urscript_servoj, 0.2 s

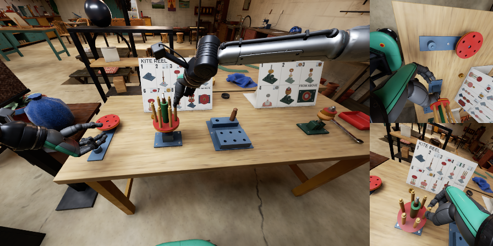R joints 129 35 -111 108 75 -55 92, 559 -12 994, 3 32 -95, 100 -8 1, 1, tips 16 35 124, 16 57 126, 6 45 63, -11 43 56, -22 42 51. L joints 36 98 -36 124 -69 37 -31, 492 257 927, 65 -74 -17, 11 -13 99, 32, tips 15 -24 124, 24 -70 126, 6 -71 125, -10 -40 66, -22 -39 59. Torso joints 195. Base. Head -5 32. Camera 170 -8 1247, 73 -7 -68, -9 -100 2
servoj([2.2599, 0.6103, -1.9453, 1.8800, 1.3031, -0.9628, 1.6018]) # right
rq_move(253) # right
set_thumb([0.016, 0.035, 0.124]) # right
set_index([0.016, 0.057, 0.126]) # right
set_middle([0.006, 0.045, 0.063]) # right
set_ring([-0.011, 0.043, 0.056]) # right
set_little([-0.022, 0.042, 0.051]) # right
servoj([0.6212, 1.7121, -0.6355, 2.1710, -1.2104, 0.6384, -0.5356]) # left
rq_move(171) # left
set_thumb([0.015, -0.024, 0.124]) # left
set_index([0.024, -0.070, 0.126]) # left
set_middle([0.006, -0.071, 0.125]) # left
set_ring([-0.010, -0.040, 0.066]) # left
set_little([-0.022, -0.039, 0.059]) # left
set_torso([0.195])
set_base([0.000, 0.000, 0.0000])
set_head([-0.0869, 0.5602])

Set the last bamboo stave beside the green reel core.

servoj([2.2545, 0.6108, -1.9480, 1.8822, 1.2942, -0.9597, 1.6064]) # right
rq_move(255) # right
set_thumb([0.018, 0.045, 0.121]) # right
set_index([0.018, 0.047, 0.123]) # right
set_ring([-0.011, 0.043, 0.055]) # right
servoj([0.6327, 1.5826, -0.5826, 1.9908, -1.2260, 0.8332, -0.6427]) # left
set_thumb([0.016, -0.024, 0.124]) # left
set_middle([0.006, -0.070, 0.125]) # left
set_ring([-0.010, -0.040, 0.065]) # left
set_base([0.000, 0.000, -0.0002])
set_head([-0.0842, 0.5581])
